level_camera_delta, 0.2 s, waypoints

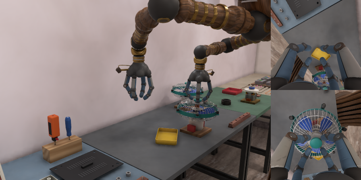R 388 429 1560, 0 100 1, -26 1 -97, 55, tips 0 -37 179, 37 0 179, 0 37 179, -37 0 179. L 18 355 1324, 0 100 -1, -92 1 39, 50, tips 0 35 178, 34 0 179, 0 -35 179, -35 0 179. Base. Camera 653, 0 24 97, 100 0 0

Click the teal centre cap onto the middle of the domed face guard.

R510480512500500500500t500501500i499500501m500500500r500500500 L500500500500500500501t500500500i500500500m500500500r500500500 B500500500
